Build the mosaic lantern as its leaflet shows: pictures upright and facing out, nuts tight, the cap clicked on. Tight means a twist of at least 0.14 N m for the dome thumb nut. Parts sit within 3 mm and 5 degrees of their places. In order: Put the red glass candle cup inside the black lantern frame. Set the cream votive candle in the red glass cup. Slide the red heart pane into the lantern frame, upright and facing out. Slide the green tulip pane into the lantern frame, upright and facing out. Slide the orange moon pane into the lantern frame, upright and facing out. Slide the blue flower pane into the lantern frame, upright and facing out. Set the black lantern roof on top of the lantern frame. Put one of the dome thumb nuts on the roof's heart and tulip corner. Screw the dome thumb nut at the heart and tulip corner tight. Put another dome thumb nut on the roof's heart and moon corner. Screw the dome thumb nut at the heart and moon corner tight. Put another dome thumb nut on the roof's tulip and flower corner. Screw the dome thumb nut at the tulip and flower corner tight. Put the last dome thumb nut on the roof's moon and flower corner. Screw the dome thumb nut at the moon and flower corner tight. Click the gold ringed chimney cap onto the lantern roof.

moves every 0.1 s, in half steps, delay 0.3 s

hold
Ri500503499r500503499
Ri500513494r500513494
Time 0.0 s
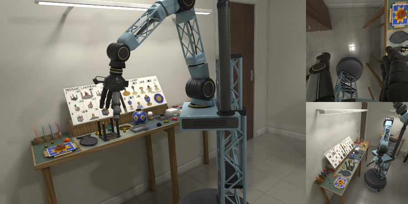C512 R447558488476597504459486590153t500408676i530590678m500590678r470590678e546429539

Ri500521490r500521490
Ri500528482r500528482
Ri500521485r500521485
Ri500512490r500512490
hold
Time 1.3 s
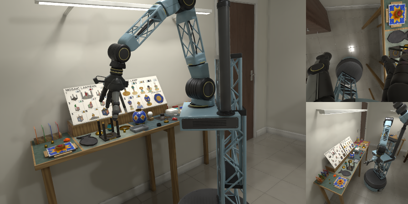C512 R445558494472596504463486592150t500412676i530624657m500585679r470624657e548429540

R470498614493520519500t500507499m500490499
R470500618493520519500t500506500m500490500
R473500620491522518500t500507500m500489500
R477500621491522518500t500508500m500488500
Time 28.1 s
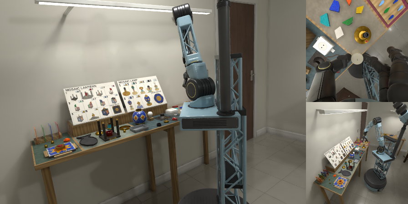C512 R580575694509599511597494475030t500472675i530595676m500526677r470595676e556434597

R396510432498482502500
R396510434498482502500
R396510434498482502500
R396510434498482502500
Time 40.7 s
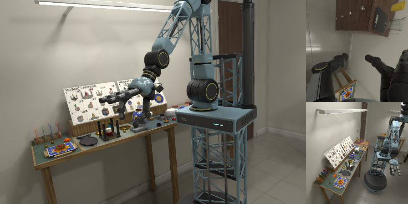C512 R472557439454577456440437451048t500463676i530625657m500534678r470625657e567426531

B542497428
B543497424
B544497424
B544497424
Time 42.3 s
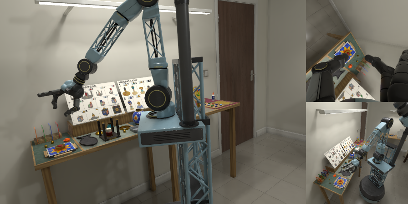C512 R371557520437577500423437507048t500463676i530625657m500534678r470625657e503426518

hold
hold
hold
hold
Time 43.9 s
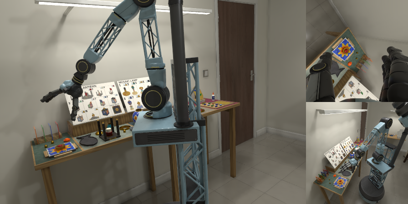C512 R369557525437577503423437510153t500410677i530593677m500589679r470593677e499426519

R500440502t500508499i500491500m500492499r500491500
R500424502t500510500i500490500m500490500r500490500
R498416502t500510500i500490500m500490500r500490500
R493400505t500509500i500490500m500490500r500490500
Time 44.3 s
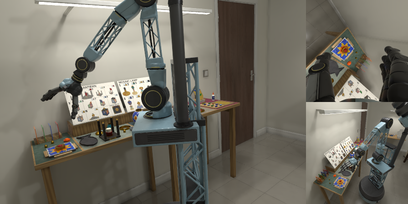C512 R368553525437577503423437510152t500411677i530586678m500586679r470586678e501426519

R493384507502498498500t500507500i500489500m500489500r500489500
R490378514501496496500t500506500i500489500m500489500r500489500
R485380519501496496500t500506500i500489500m500488500r500489500
R476382526501496496500t500507499i500489500m500488500r500489500
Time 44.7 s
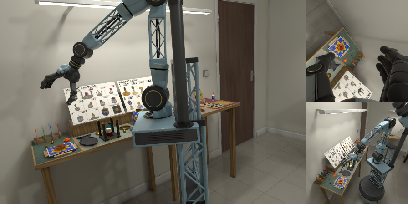C512 R368533526437577503423437510128t500423677i530574678m500573678r470574678e514427516

R469386533503496495500t500508499i500489500m500489500r500489500
R457396545505492491500t500508499i500489500m500489500r500489500
R445412559506490489500t500509500i500488500m500489500r500489500
R431446576508486487500t500510500i500488500m500488500r500488500
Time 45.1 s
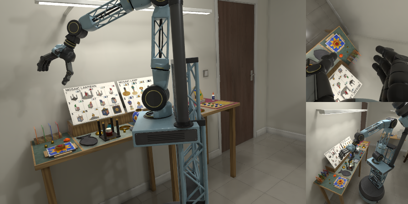C512 R364507531439579502421439506107t500430676i530561678m500560678r470561678e519427516

R420478586508484487500t500511500i500488500m500488500r500488500
R415506590508484485500t500511500i500488500m500488500r500488500
R418526594508482485500t500510500i500488500m500488500r500488500
R424534593508482485500t500510500i500488500m500488500r500488500
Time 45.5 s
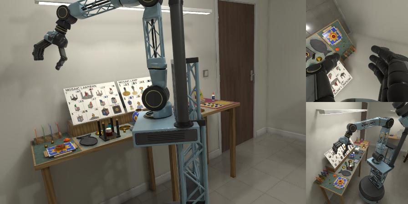C512 R352491544446584501416447496085t500439676i530547678m500547678r470547678e506426520

R430534592508482485500t500511500i500488500m500488500r500488500
R435534589506480485500t500512500i500488500m500488500r500488500
R439536589506480485500t500512500i500488500m500488500r500488500
R445536590506480485500t500512500i500493500m500493500r500489500
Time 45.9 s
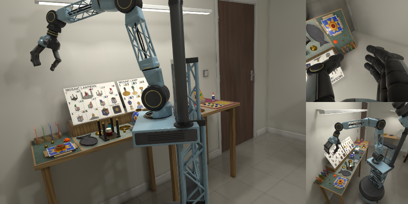C512 R335496564458591499411458482060t500450676i530533678m500533678r470534678e478428527

R451536589506480485500t500512500i500494500m500494500r500494500
R457540586504480485500t500513500i500496500m500496500r500496500
R461552585504478485500t500513500
R466568580504478485500t500509500m500499500
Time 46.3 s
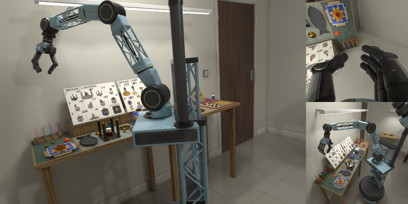C512 R323503583470595496411470466035t500463676i530522678m500521678r470520679e454437538

R472588567502482488500t500503499i500497499m500497499r500497499
R480604554500486490500t500502500i500499500m500499500r500499500
R486614539501490494500t500504500
R489618530501494496500t500504499i500498499m500499499r500499499
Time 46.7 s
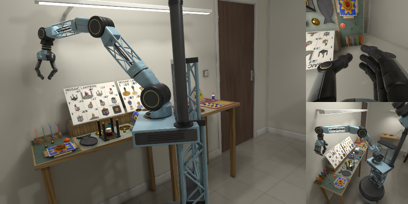C512 R316516601482598494415481451019t500476676i530518678m500518678r470518678e434451551

R491620522501494496500t500501500i500501500m500501500r500501500
R493622517t500502500i500501500
R494622515502496498500i500501500
R498620511
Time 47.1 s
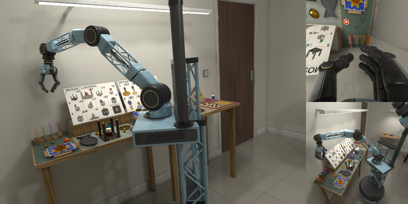C512 R313541609488599493417486446015t500479676i530517678m500517678r470516678e424461559

R497620507
R499614504500500500500
R500602502
R498586502
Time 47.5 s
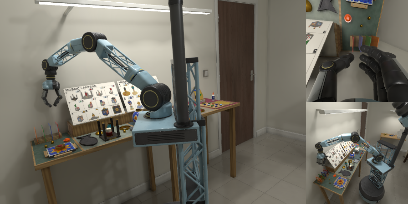C512 R312568612490599493419488443015t500480676i530517678m500518678r470518678e418468563

R500566500
R502548500
R500524500
R500506500
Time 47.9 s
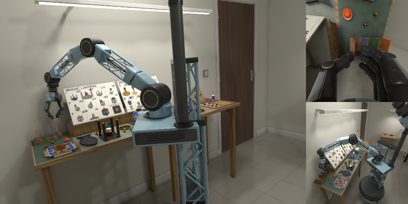C512 R311589613490599492419488443014t500480676i530517678m500518678r470518678e413476567

hold
hold
R500514502
R499528504
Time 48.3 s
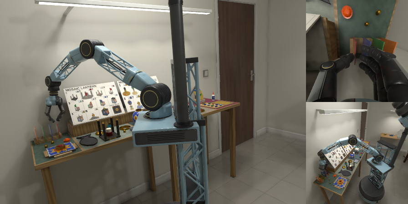C512 R312593613490599492419488443014t500480676i530517678m500518678r470518678e412478568

R499534504
R500530502
R502516500
R500506500
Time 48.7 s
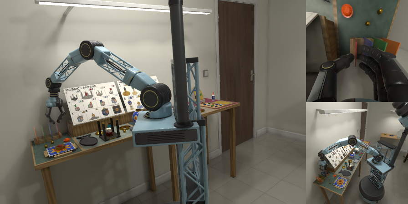C512 R311597613490599493419488443014t500480676i530517678m500518678r470518678e411479568

R500500500
Rt500502500i500499500m500498500r500498500
Rt500505500i500496500m500495500r500495500
hold
Rt500505500i500496500m500495500r500495500
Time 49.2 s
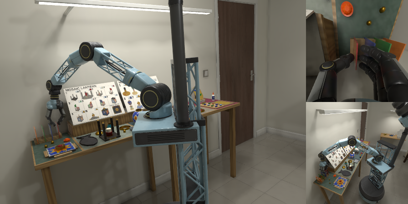C512 R312601613490599493419488443014t500480676i530517678m500518678r470518678e410481569

Rt500505500i500496500m500495500r500495500
Rt500505500i500496500m500495500r500495500
Rt500502500i500496500m500495500r500495500
Rt500499500i500495501m500500499r500500499
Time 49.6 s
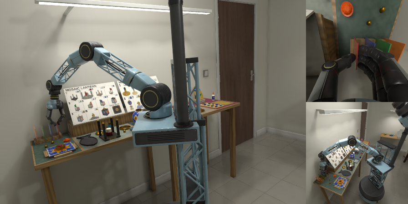C512 R312600613490599493419488443004t500485676i530513678m500513678r470513678e410481569

Rt500505498i500498500m500497499r500497499
Rt500515494i500495498m500493497r500493497
Rt500523489i500491495m500489496r500488496
Rt500524487i500489494m500487494r500487494
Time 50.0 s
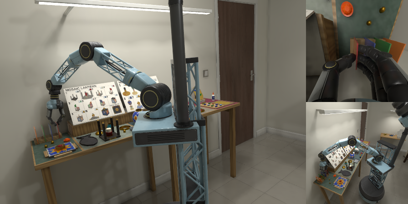C512 R312600613490599493419488443002t500485677i530510679m500510678r470510679e410481569

Ri500488494r500486494
Rt500523488
hold
hold
R500482500
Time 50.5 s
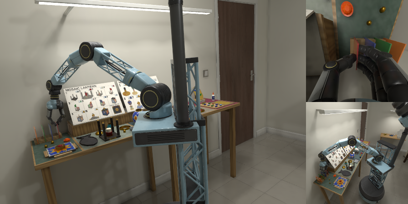C512 R312601613490599493419488443000t500488676i530510678m500509678r470509678e410481569

R500464500
R502448500
R502440500
R504428499
R506414499500502500500
R514398496500504500500
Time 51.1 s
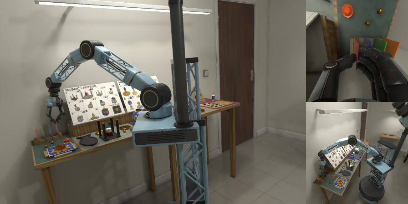C512 R312594613490599493419488443000t500488676i530510678m500509678r470509678e412478568

R521386493498506498500
R532382487498508498500
R546386485500512498500
R563398478500518498500
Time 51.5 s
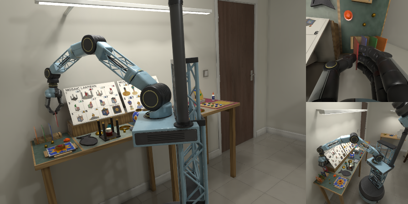C512 R313576613489599493418487444000t500488676i530510678m500509678r470509678e417470565

R578412471500522498500
R594436467499526496500
R606456465499528496500
R611480462499530496500
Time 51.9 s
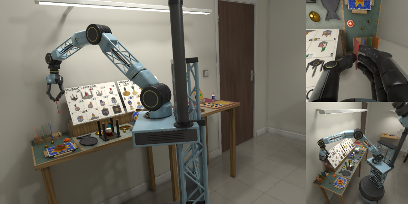C512 R323552610489599494413488452000t500488676i530510678m500509678r470509678e429457559

R617498461499532496500
R619510461499534496500
R620516463499536496500
R618522465499538496500
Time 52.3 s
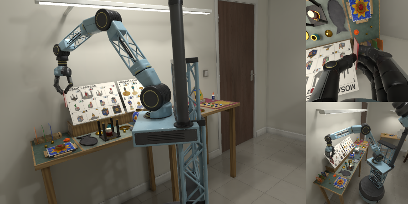C512 R344542602489599496405489471000t500488676i530510678m500509678r470509678e448442548

R618524467499542496500
R620528475500548498500
R617532483500556498500
R606540501500570498500
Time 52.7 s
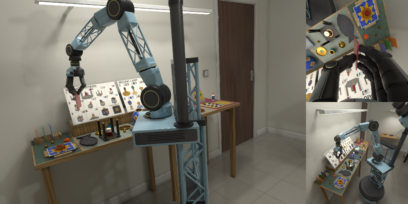C512 R370545594490599499401490498000t500488676i530510678m500509678r470509678e468432537

R590548518502580500500
R570552533502580502500i500487494m500487495
R551552538502574502500
R529548530502552502500
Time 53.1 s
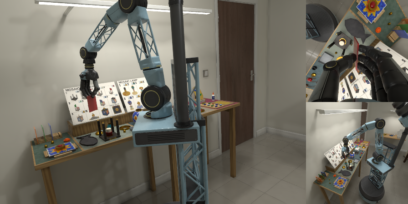C512 R395552591491600504409490540000t500488676i530510678m500509678r470509678e484428530

R513542516502526502500
R505524505500510500500
hold
hold
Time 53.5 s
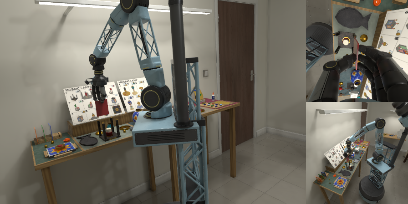C512 R406564598493599509441488580000t500488676i530510678m500509678r470509678e485428531

hold
R502506500504498499500
R502514502504496499500
R502516502
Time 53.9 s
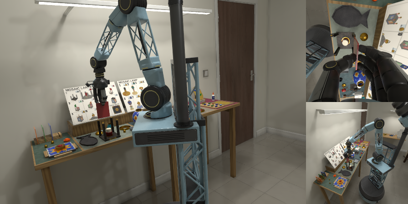C512 R407567599493599510445488582000t500488676i530510678m500509678r470509678e483428532

R500518502
R500518502
R500516500
hold
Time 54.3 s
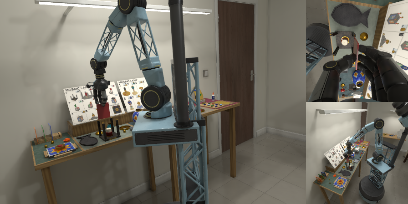C512 R408569599493599511443487581000t500488676i530510678m500509678r470509678e482428532

hold
hold
R500500500
R500504500
